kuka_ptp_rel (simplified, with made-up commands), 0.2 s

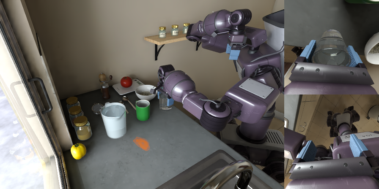R joints 131 15 -46 109 -64 108 -49, 318 140 332, 0 0 -100, 0 -100 0, 94. L joints 78 71 -45 110 87 -99 100, 634 262 87, -1 0 -100, 71 -71 -1, 79. Torso joints 154. Camera 535 1087 619, 24 -82 -51, -97 -26 -4

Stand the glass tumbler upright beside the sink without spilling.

L: PTP_REL {A1 -3.78, A2 5.55, A3 2.16, A4 4.43, A5 1.87, A6 1.95, A7 -0.86}
L: GRIP(69.5)
